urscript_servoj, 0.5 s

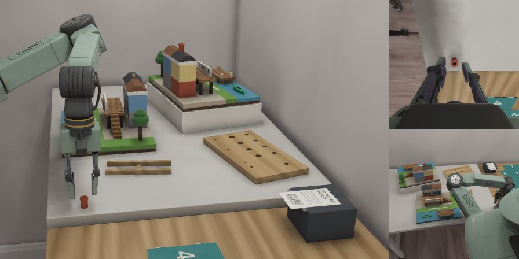R joints -31 109 81 130 70 84 -9, 507 -213 52, 0 0 -100, 100 -1 0, 36. Torso joints 582. Base. Camera 485 -1422 645, 21 91 -36, 98 -22 2
servoj([-0.5492, 1.8997, 1.4191, 2.2747, 1.2203, 1.4704, -0.1529])
rq_move(178)
set_torso([0.582])
set_base([0.000, 0.000, 0.0000])

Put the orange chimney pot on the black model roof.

servoj([-0.5433, 1.8795, 1.4722, 2.2885, 1.2711, 1.4407, -0.1609])
